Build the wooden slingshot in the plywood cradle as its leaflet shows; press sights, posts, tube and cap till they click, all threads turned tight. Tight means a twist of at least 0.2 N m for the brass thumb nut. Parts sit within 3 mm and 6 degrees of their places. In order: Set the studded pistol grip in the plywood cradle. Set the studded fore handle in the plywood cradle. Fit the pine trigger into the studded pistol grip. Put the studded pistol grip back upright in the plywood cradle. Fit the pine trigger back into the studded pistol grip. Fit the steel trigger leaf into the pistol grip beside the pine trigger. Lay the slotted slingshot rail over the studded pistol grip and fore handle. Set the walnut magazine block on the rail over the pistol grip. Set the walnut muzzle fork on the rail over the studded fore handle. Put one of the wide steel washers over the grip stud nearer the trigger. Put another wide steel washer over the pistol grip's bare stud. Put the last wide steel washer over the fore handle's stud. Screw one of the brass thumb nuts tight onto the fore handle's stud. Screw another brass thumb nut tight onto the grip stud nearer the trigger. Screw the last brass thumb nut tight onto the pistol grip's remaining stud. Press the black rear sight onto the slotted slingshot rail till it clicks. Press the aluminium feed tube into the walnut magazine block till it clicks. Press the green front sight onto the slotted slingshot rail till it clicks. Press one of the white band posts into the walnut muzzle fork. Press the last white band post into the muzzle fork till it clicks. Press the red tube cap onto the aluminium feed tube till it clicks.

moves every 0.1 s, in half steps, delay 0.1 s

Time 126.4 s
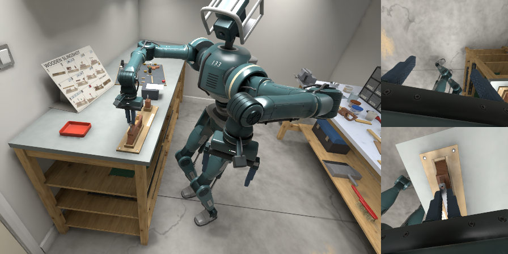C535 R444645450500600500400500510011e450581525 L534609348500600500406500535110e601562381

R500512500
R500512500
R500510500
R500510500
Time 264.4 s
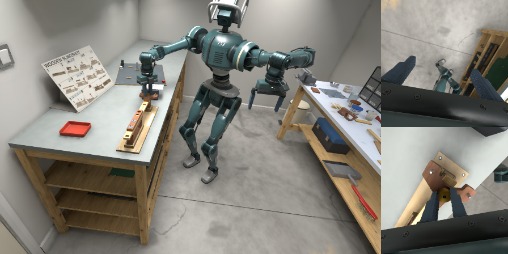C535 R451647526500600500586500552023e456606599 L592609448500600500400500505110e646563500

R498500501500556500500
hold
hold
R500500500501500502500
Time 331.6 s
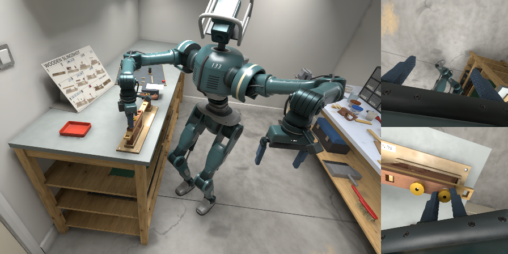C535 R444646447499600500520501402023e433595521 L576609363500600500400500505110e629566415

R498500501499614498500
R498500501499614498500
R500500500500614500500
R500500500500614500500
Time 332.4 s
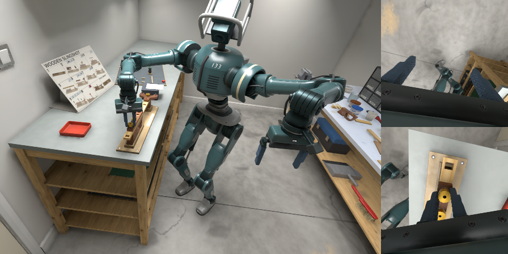C535 R444646446499600500401499489023e433597521 L576609363500600500400500505110e629566415

R501500502500614500500
R501500502499614498500
R501500502499614498500
R501500502502614499500
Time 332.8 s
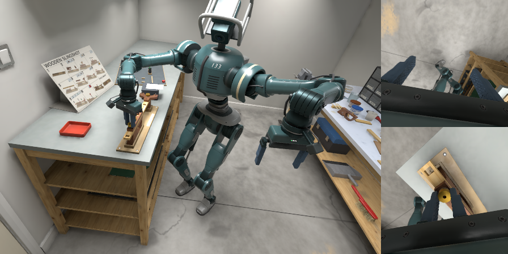C535 R444646446499600500425500566023e433598521 L576609363500600500400500505110e629566415

R501500502502614499500
R501500502499614498500
R501500502499614498500
R501500502499616498500
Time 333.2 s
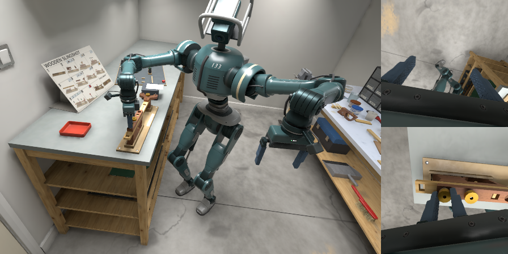C535 R444646447499600500498500600023e433599521 L576609363500600500400500505110e629566415

R501500502499616498500
R500500500499614498500
R500500500500608500500
R500500500500580500500
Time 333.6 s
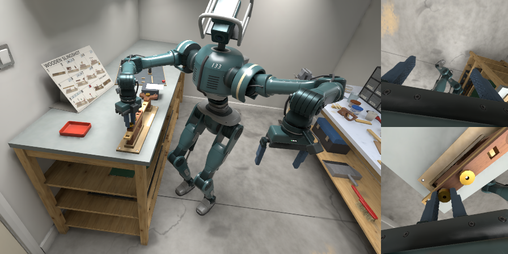C535 R444646447499600500573500569023e434601521 L576609363500600500400500505110e629566415

R500500500499548498500
R500500500499522498500
hold
hold
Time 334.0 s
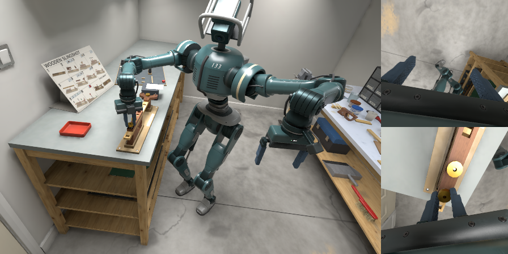C535 R444646447500600500590500543023e434601521 L576609363500600500400500505110e629566415

R502500499500454500512
R502500499500408500500
R500500500500390500500
R498500501500388500500
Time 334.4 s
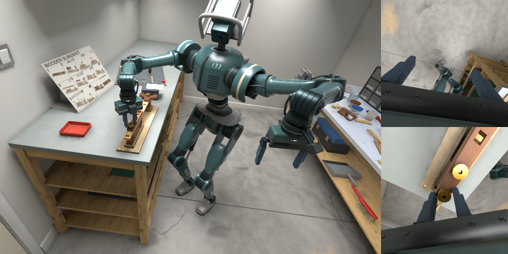C535 R444646447500600501565500576035e434600520 L576609363500600500400500505110e629566415

R499500498498388501500
R499500498498388501500
R500500500500386500500
R501500502500386500500
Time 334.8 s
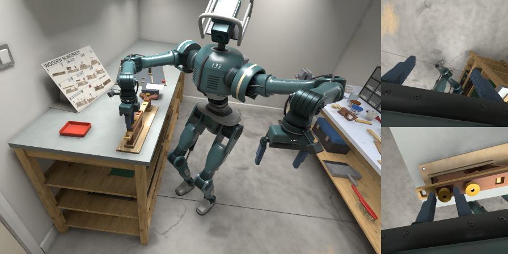C535 R444646447499600500489500599035e433599521 L576609363500600500400500505110e629566415

R500500500500388500500
R500500500500388500500
R500500500500388500500
R500500500498388501500
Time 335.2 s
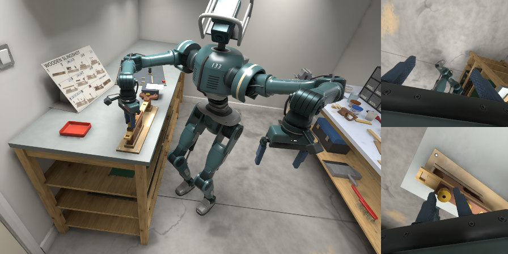C535 R444646447500600501420500559035e433598521 L576609363500600500400500505110e629566415

R500500500498388501500
R500500500500386500500
R500500500500386500500
R500500500500388500500
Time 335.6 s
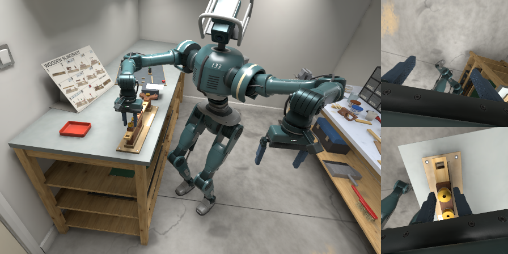C535 R444646447500600500402500481035e433597521 L576609363500600500400500505110e629566415

R500500500500388500500
R500500500500386500500
R500500500500386500500
R500500500498388501500
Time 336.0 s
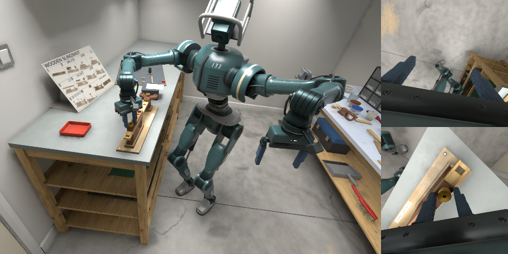C535 R444647447500600501447500415035e433596521 L576609363500600500400500505110e629566415

R500500500498388501500
R500500500500388500500
R500500500500388500500
R500500500500388500500
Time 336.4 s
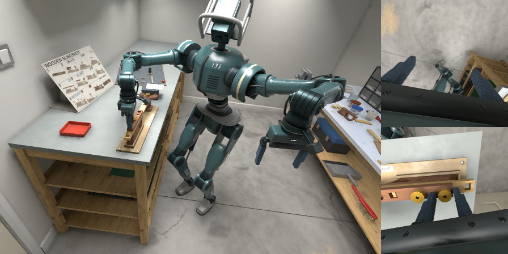C535 R444646447500600500526500403035e433595521 L576609363500600500400500505110e629566415

R500500500500386500500
R500500500501386502500
R500500500501388502500
R500500500500402500479
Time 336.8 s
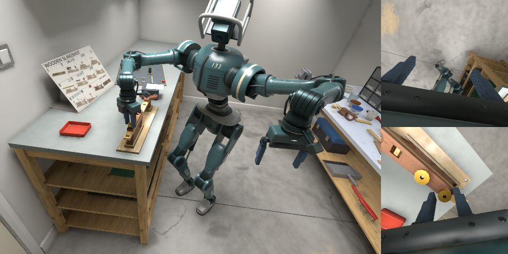C535 R444647447499600500588501453035e433595521 L576609363500600500400500505110e629566415

R500500500500478500500
R500500500500564500500
R500500500500606500500
R500500500500614500500
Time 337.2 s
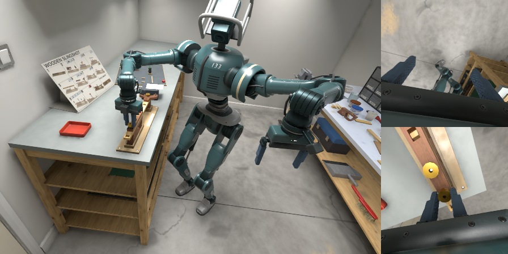C535 R444647447499600500587501451023e433595521 L576609363500600500400500505110e629566415

R500500500500614500500
R500500500500614500500
R500500500500616500500
R500500500500616500500
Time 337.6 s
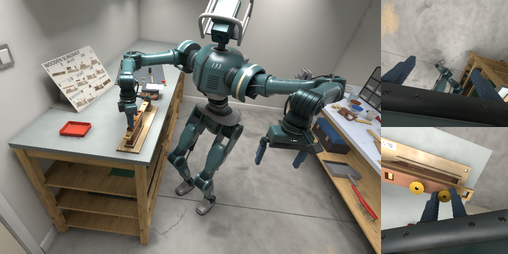C535 R444647447499600501523501403023e433596521 L576609363500600500400500505110e629566415

R500500500499614498500
R500500500499614498500
R500500500500614500500
R500500500500614500500
